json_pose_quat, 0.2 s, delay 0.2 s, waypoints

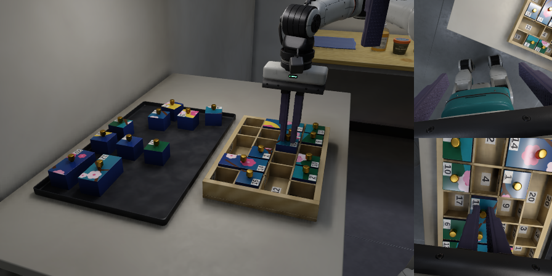R 290 -378 75, 0 0 -100, 85 -53 0, 12. L 301 -53 362, 0 0 -100, 0 -100 0, 128. Base. Camera 614 337 484, -16 -86 -48, -98 18 -1
{"right": {"position": [0.290, -0.378, 0.075], "rotation": [0.001, -0.874, -0.486, 0.002], "gripper": 0.012}, "left": {"position": [0.301, -0.053, 0.362], "rotation": [0.001, 1.000, 0.001, 0.000], "gripper": 0.128}, "base": [0.000, 0.000, 0.000]}

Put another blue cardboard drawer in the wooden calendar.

{"right": {"position": [0.290, -0.378, 0.065], "rotation": [-0.003, -0.874, -0.486, 0.000], "gripper": 0.000}}
